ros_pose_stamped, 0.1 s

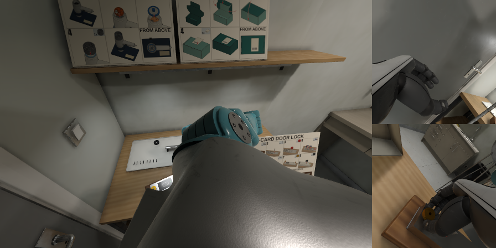R 61 -472 912, 0 0 -100, -65 76 0, 20, tips 15 29 124, 24 65 125, 6 63 124. L 117 267 950, 34 -92 -18, -94 -35 -1, 38, tips 15 -20 124, 21 -74 125, 4 -74 125. Base. Head -76 40. Camera 44 -82 1556, 19 -74 -65, -97 -25 0
right_pose: {position: {x: 0.0608, y: -0.4718, z: 0.9115}, orientation: {x: 0.346, y: -0.938, z: 0.000, w: 0.000}}
right_gripper: {position: 0.0198}
right_thumb: {thumb_x: 0.0146, thumb_y: 0.0294, thumb_z: 0.1237}
right_index: {index_x: 0.0244, index_y: 0.0652, index_z: 0.1255}
right_middle: {middle_x: 0.0060, middle_y: 0.0633, middle_z: 0.1244}
left_pose: {position: {x: 0.1172, y: 0.2670, z: 0.9501}, orientation: {x: 0.628, y: -0.440, z: 0.528, w: 0.365}}
left_gripper: {position: 0.0384}
left_thumb: {thumb_x: 0.0155, thumb_y: -0.0202, thumb_z: 0.1240}
left_index: {index_x: 0.0207, index_y: -0.0735, index_z: 0.1252}
left_middle: {middle_x: 0.0040, middle_y: -0.0735, middle_z: 0.1252}
base: {forward: 0.0000, left: 0.0000, turn_left: 0.000}
head: {pan: -1.321, tilt: 0.707}

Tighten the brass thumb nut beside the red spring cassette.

right_pose: {position: {x: 0.0609, y: -0.4723, z: 0.9115}, orientation: {x: 0.107, y: -0.994, z: 0.000, w: 0.000}}
right_gripper: {position: 0.0034}
right_thumb: {thumb_x: 0.0166, thumb_y: 0.0394, thumb_z: 0.1217}
right_index: {index_x: 0.0233, index_y: 0.0575, index_z: 0.1236}
right_middle: {middle_x: 0.0060, middle_y: 0.0600, middle_z: 0.1231}
left_pose: {position: {x: 0.1171, y: 0.2671, z: 0.9500}, orientation: {x: 0.628, y: -0.440, z: 0.528, w: 0.365}}
left_gripper: {position: 0.0386}
left_thumb: {thumb_x: 0.0155, thumb_y: -0.0195, thumb_z: 0.1242}
left_index: {index_x: 0.0207, index_y: -0.0737, index_z: 0.1253}
left_middle: {middle_x: 0.0039, middle_y: -0.0738, middle_z: 0.1252}
base: {forward: 0.0000, left: -0.0001, turn_left: 0.000}
